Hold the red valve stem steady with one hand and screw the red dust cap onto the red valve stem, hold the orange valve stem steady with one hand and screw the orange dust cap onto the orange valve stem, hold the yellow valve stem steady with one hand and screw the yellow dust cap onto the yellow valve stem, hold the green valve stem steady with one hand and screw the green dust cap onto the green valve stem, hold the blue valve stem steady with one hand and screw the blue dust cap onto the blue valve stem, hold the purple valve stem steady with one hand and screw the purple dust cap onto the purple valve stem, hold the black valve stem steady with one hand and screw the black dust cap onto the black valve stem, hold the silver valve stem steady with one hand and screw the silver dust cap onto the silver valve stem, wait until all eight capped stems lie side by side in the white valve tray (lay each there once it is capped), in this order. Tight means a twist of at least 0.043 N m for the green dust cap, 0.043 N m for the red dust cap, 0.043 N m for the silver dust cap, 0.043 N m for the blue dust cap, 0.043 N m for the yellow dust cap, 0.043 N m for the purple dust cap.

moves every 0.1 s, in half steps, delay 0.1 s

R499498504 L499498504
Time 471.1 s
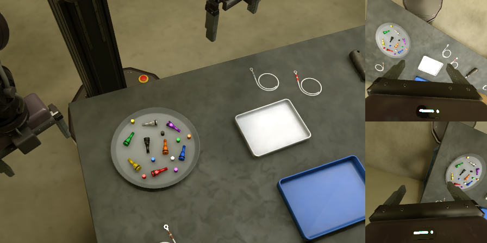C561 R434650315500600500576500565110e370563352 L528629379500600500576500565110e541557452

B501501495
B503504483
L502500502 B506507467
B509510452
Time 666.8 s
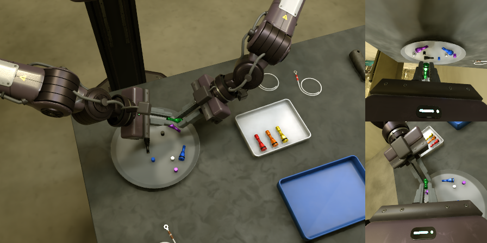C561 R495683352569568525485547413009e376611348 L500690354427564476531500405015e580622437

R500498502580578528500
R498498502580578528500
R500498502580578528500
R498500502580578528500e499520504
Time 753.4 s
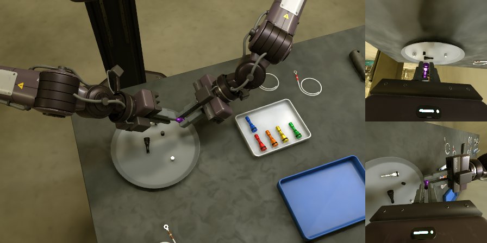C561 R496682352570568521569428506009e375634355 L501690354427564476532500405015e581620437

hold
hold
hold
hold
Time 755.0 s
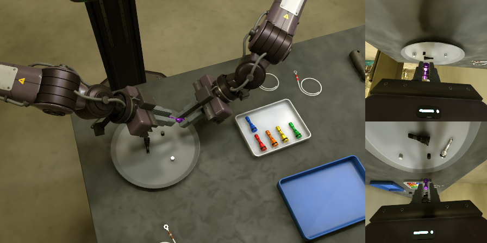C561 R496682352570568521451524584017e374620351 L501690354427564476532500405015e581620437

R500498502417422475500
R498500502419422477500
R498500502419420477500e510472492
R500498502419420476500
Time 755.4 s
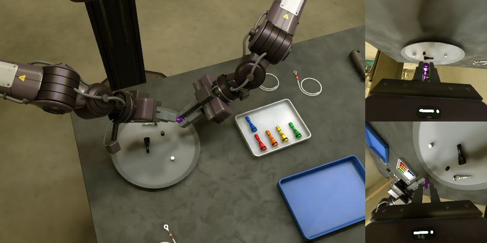C561 R496683352570568521429569513017e375615349 L501690354427564476532500405015e581620437

R500498502419422476500
R498498502419422476500
R498498502419422476500e509470494
R498500502419420476500
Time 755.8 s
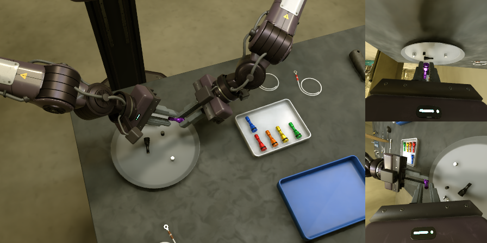C561 R496682352570568521460562433017e376609348 L501690354427564476532500405015e581620437

R500498502417420475500
R500498502417422475500
R498498502419422477500
R498498502419422477500e517468495
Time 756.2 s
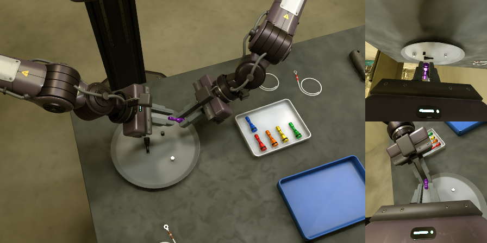C561 R496682352570568521521508403017e378603347 L501690354427564476532500405015e581620437

R498498502425426477483
R498500502454454486500
hold
hold
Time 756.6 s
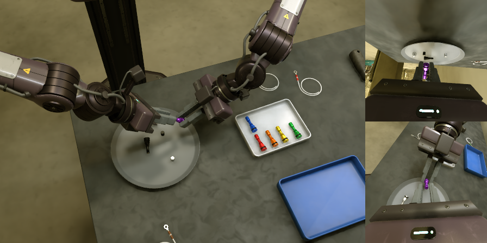C561 R496682352570568521557463427017e380599347 L501690354427564476532500405015e581620437

hold
hold
R500498502506506501500
R500498502535534510500
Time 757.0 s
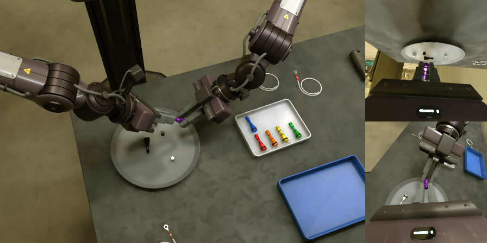C561 R496682352570568521557464426009e380599347 L501690354427564476532500405015e581620437

R498498502566564520500
R498498502577576522500
R498500502579578522500e494524501
R500500502581580523500
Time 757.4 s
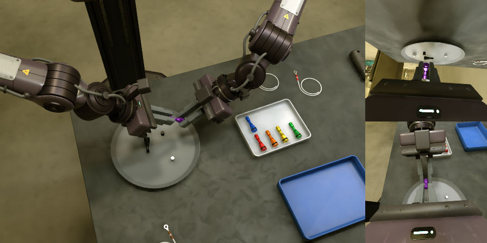C561 R496682352570568521516514402009e378605347 L501690354427564476531500405015e581620437

R500498502581580524500
R499498504581578523500
R497498504581578523500
R497500504583580523500
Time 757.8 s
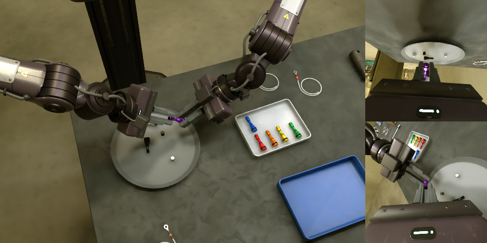C561 R496682352570568521456565438009e376611349 L501690354427564476531500405015e581620437

R500500502581578523500e499526504
R500498502581578524500
R499498504581578524500
R499498504581578523500
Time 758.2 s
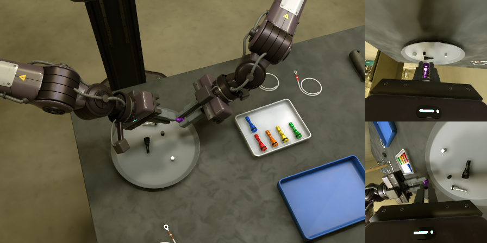C561 R496682352570568521428567521009e375617350 L501690354427564476531500405015e581620437

R499498504581578523500e501522504
R500498502581578523500
R500498502581578523500
R500498502581578523500
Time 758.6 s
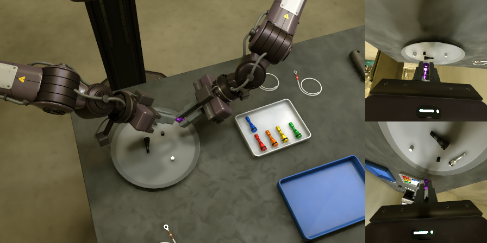C561 R496682352570568521455519587009e374623351 L501690354427564476531500405015e581620437

R500498502581580523500e503520505
R499498504583580525500
R499498504581578523500
R500498502581578523500
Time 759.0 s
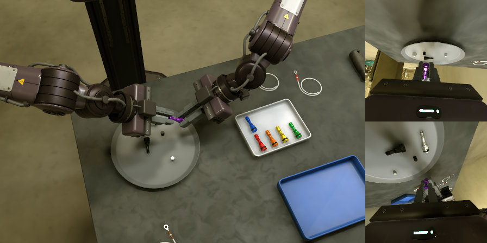C561 R496682352570569521516457589009e374628353 L501690354427564476531500405015e581620437

R500498502581578523500
R500498502581578523500e505520507
R500500502575574521515
R498500502547546512508
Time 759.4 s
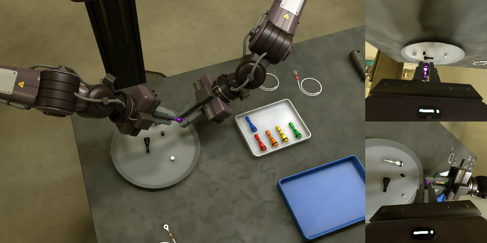C561 R496682352570568521564427525009e375633355 L501690354427564476532500405015e581620437

hold
R498498502502502500500
hold
hold
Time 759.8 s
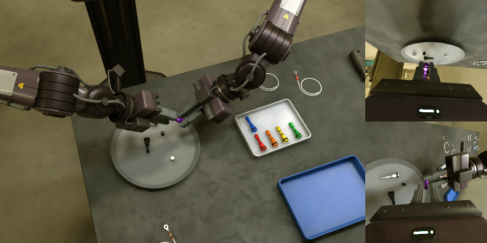C561 R496683352570568521569428505017e375634355 L501690354427564476532500405015e581620437

hold
hold
R500498502465466490500
R500500502430432480500
R498500502419422476500
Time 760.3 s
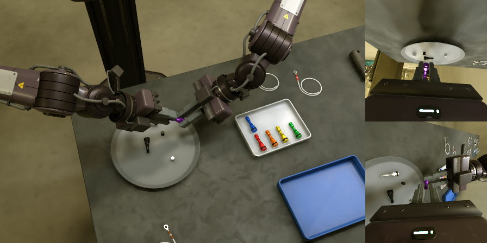C561 R496682352570568521561427531017e375632354 L501690354427564476532500405015e581620437

R498498502419422476500e500472488
R498498502419420477500
R498498502417420477500
R500498502419422476500
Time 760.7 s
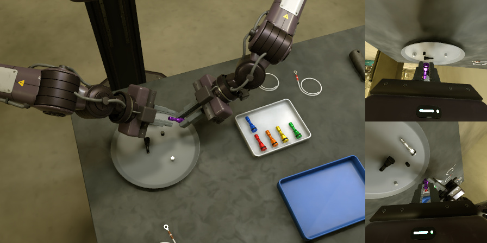C561 R496683352570568521510462592017e374626352 L501690354427564476532500405015e581620437

R498498502419422476500
R498498502419422476500e504472491
R498498502419422476500
R498498502417420477500
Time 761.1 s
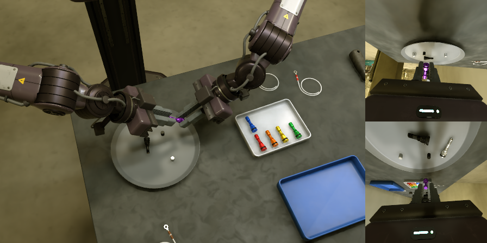C561 R496682352570568521451524584017e374620351 L501690354427564476532500405015e581620437

R498500502417420477500
R500500502419422476500
R500498502419422476500e510474492
R498498502419422476500
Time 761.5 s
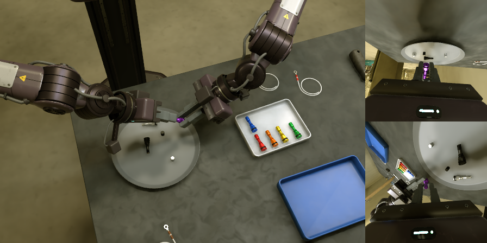C561 R496683352570568521429569513017e375615349 L501690354427564476532500405015e581620437

R498498502419422476500
R498500502419422477500
R500498502419420477500e516468491
R500498502419420476500
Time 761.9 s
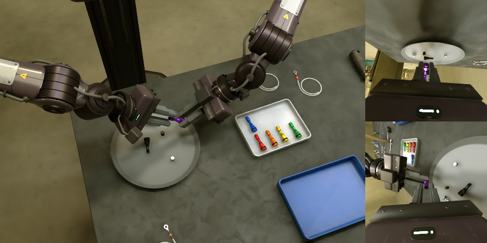C561 R496683352570568521460562432017e377609348 L501690354427564476532500405015e581620437

R498498502419422476500
R498498502419422476500
R498498502419420476500
R498500502419422476500e517466495
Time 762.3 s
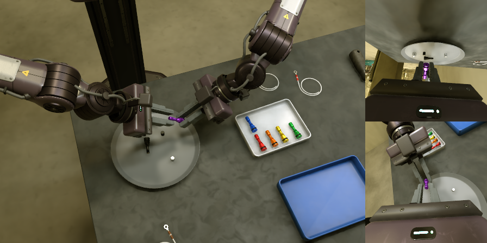C561 R496682352570568521521508403017e379603347 L501690354427564476532500405015e581620437

R498500502425428479483
R498498502451454487500
R500498502
hold
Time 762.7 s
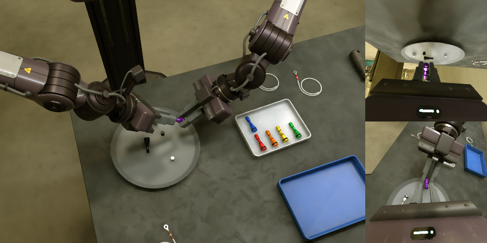C561 R496682352570568521557463427009e381598347 L501690354427564476532500405015e581620437

hold
hold
R498500502506506501500
R498500502535534508500
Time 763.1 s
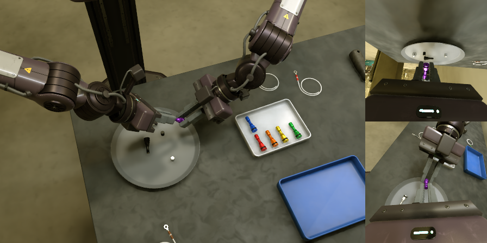C561 R496682352570568521556465425009e381599347 L501690354427564476532500405015e581620437

R498500502566564518500
R498498502579576524500
R500498502581578524500
R500500502581578523500
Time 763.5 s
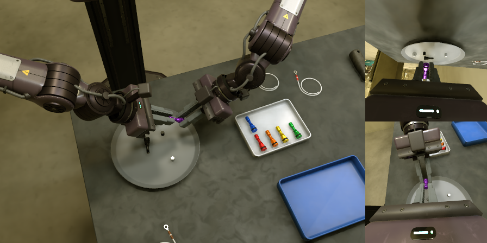C561 R496682352570568521508522403009e378605347 L501690354427564476532500405015e581620437

R499500504579578522500e491526505
R497500504581580524500
R499498504581578524500
R500498502581578523500
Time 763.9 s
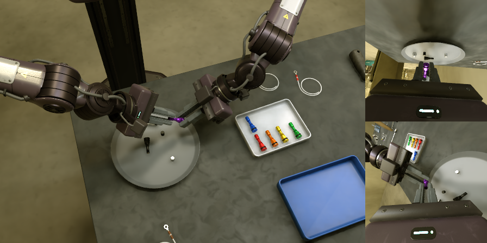C561 R496683352570568521449568447009e376611348 L501690354427564476531500405015e581621437

R500500502581578523500
R499500504581578523500e499522504
R499498504581578524500
R499498504581578524500
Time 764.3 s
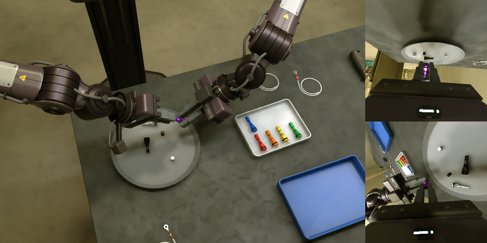C561 R496683352570568521429563531009e375617350 L501690354427564476531500405015e581620437

R499500504581578523500
R500500502581580523500
R500498502581578524500e503522505
R500498502581578524500
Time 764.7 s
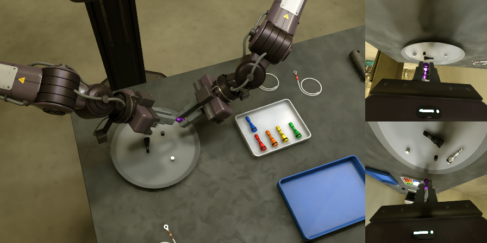C561 R496683352570568521462511592009e374623351 L501690354427564476531500405015e581620437

R499498504581578523500
R499500504581580523500
R500498502581578523500e505520505
R500498502581578523500
